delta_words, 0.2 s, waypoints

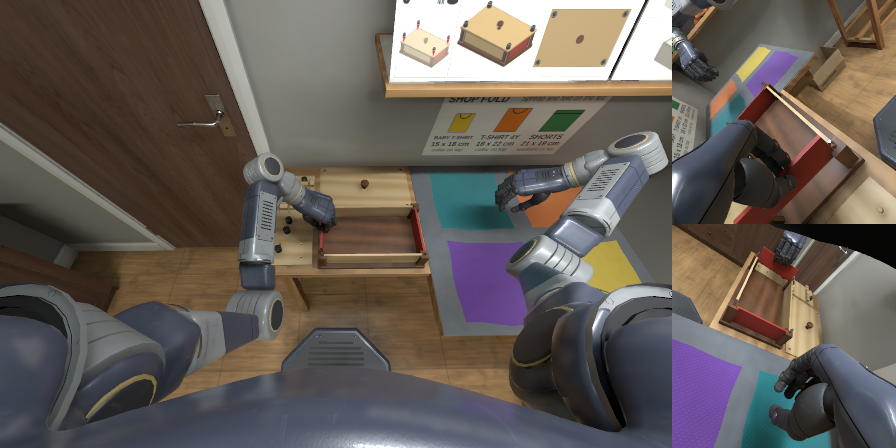R 471 552 367, 1 100 0, -96 0 28, 15, tips 15 32 124, 21 62 125, 3 62 125, -13 62 122, -27 64 109. L -42 610 336, 6 100 4, -97 5 22, 0, tips 14 -39 124, 21 -55 126, 4 -53 125, -13 -49 121, -28 -50 110. Base. Head 0 60. Camera 725, 0 87 50, 100 0 0

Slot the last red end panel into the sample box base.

R right 0t500501500i500500500m500500500r500500500l500500500 L down 1 away 1 tipnear 2 tipleft 1t499468483i499525487m500505498r502506497l500499500 E500500
